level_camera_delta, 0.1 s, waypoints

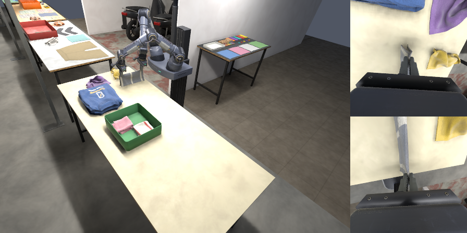R -275 911 1789, -14 97 17, -62 -22 75, 5. L -446 911 1647, -14 97 17, -62 -23 75, 4. Base. Camera 1045, 5 64 76, 100 -8 0

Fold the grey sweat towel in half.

R492490510516500513499 L492490510516500513496 B500500500
